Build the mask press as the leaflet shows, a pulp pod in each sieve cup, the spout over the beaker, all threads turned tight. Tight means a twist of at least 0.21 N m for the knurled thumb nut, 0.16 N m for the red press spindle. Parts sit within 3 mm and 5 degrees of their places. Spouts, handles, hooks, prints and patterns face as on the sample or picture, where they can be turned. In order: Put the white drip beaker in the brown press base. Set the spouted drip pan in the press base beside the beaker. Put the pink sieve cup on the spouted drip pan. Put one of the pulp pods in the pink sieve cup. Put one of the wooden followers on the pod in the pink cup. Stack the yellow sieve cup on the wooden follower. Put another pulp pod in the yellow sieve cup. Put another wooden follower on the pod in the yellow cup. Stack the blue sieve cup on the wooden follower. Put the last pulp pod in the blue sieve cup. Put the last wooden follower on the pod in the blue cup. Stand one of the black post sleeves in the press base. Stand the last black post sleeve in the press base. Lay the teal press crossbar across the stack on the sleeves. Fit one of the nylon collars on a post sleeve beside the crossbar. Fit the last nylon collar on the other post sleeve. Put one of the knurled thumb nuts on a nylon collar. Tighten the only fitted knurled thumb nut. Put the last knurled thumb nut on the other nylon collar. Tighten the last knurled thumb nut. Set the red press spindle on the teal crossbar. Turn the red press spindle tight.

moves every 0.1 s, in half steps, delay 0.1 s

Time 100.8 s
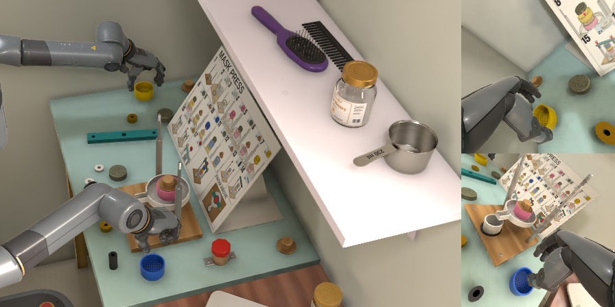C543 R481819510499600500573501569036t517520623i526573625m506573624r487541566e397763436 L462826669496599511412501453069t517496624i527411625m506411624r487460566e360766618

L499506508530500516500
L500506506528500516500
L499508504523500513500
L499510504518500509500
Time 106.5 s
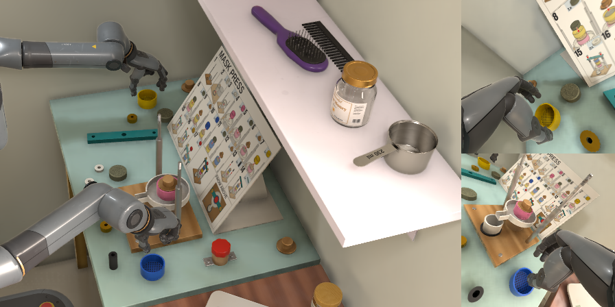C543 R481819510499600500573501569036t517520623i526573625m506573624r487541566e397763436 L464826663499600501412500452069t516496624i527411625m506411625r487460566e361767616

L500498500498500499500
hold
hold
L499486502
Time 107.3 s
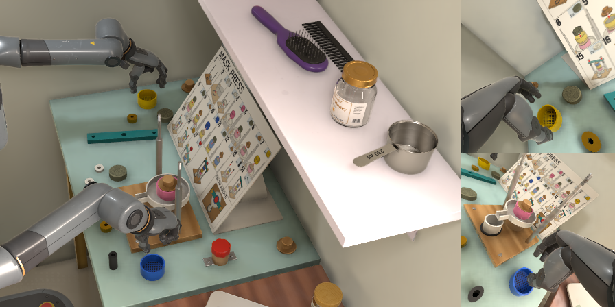C543 R481819510499600500573501569036t517520623i526573625m506573624r487541566e397763436 L464824663501600501412501452069t516496624i527411625m506411625r487460566e360766617

L500508500
hold
hold
hold
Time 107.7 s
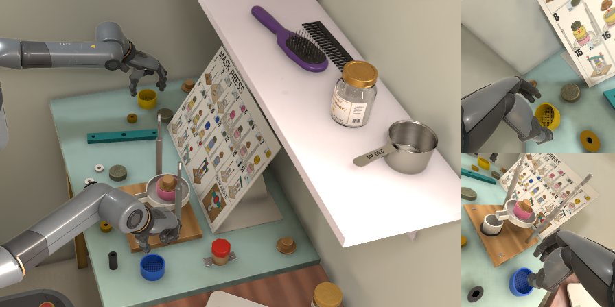C543 R481819510499600500573501569036t517520623i526573625m506573624r487541566e397763436 L464826663501600501412501452069t516496624i527411625m506411625r487460566e360767616

L500510500
L502520501
L502524501
L500524500
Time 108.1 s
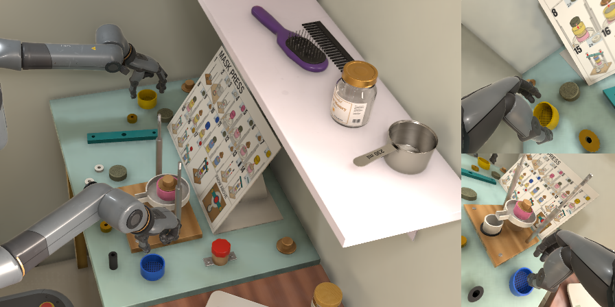C543 R481819510499600500573501569036t517520623i526573625m506573624r487541566e397763436 L464828663500600501412501452069t516496624i527411625m506411625r487460566e361767616

L499522502
L499518502499502497500
L500512500
L498506499500500500500
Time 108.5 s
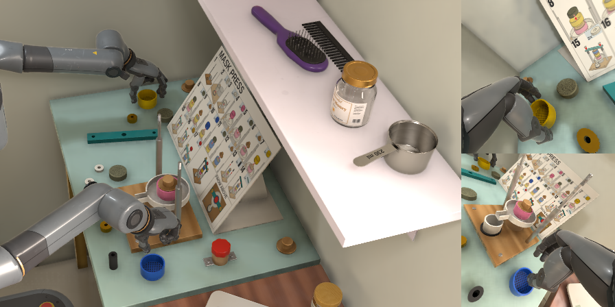C543 R481819510499600500573501569036t517520623i526573625m506573624r487541566e397763436 L464832664501600501412501452069t516496624i527411625m506411625r487460566e362768615

L500500500
hold
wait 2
Lt500495500i500505500m500505500
Lt500490500i499510500m500511500
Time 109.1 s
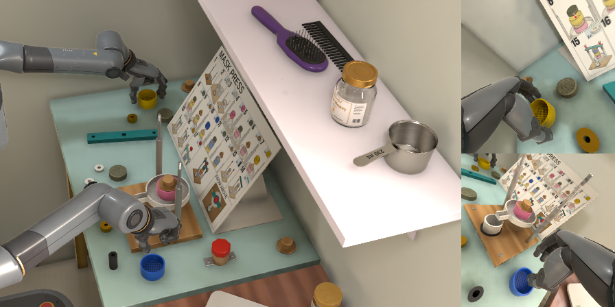C543 R481819510499600500573501569036t517520623i526573625m506573624r487541566e397763436 L464833664501600501412501452069t516496624i527411625m506411625r487460566e362768615

Lt500489500i499510500
Lt500497500i500501500m500502499
Lt501493500i500501500m500502499r500500498
Lt501489499i500503499m500505498r500500497
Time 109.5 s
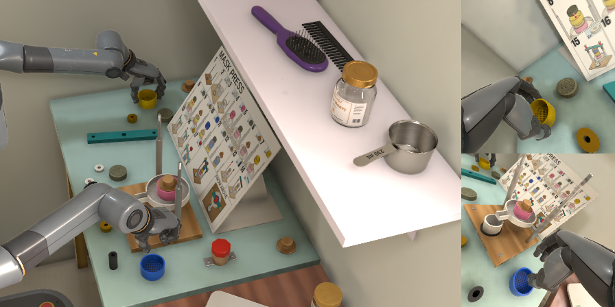C543 R481819510499600500573501569036t517520623i526573625m506573624r487541566e397763436 L464833664501600501412501452054t516489624i527419625m506418625r487460566e362768615

L500490500
L500470500t500489499i500506500m500508499r500500497
L504450491i500507500m500508499r500500497
L511438472t500489499
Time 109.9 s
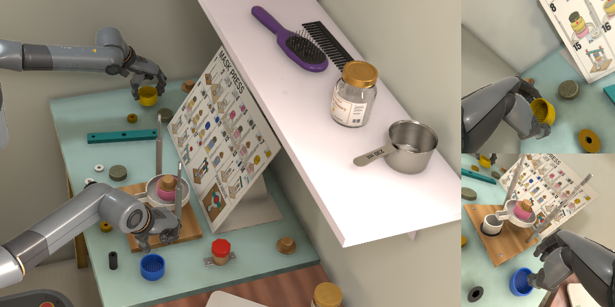C543 R481819510499600500573501569036t517520623i526573625m506573624r487541566e397763436 L464830664501600501412501452052t517487624i527419624m506419624r487459563e361767616

L521438448500502500500r500500497
L533450423500504500500
L540462406499504502500
L542464400500504500500t501488499r500499498
